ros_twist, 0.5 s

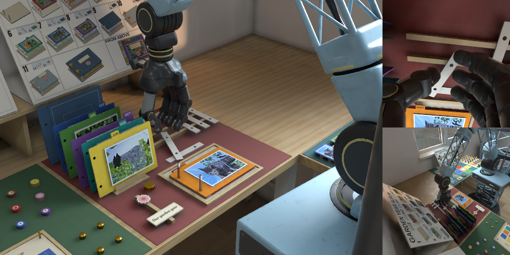R 648 43 65, -1 0 -100, 17 -99 0, 16, tips 0 -21 176, 30 18 178, 0 19 178, -30 19 178. Camera -335 735 747, 68 -54 -50, -62 -78 0

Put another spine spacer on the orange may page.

twist: {linear: {x: 0.003, y: 0.000, z: -0.004}, angular: {x: 0.00, y: 0.00, z: 0.00}}
gripper: {position: 0.016}
thumb: {thumb_x: 0.000, thumb_y: 0.000, thumb_z: 0.000}
index: {index_x: 0.000, index_y: 0.000, index_z: 0.000}
middle: {middle_x: 0.000, middle_y: 0.000, middle_z: 0.000}
ring: {ring_x: 0.000, ring_y: 0.000, ring_z: 0.000}
